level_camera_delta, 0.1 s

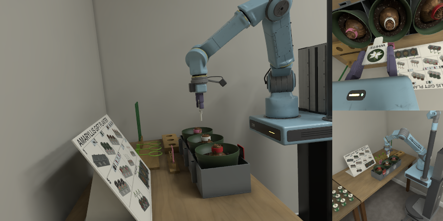R 134 106 898, 0 100 -1, 7 -1 -100, 49. Base. Camera 369, -1 12 99, 100 9 0

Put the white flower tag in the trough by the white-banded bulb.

R546490486500500499495 B500500500
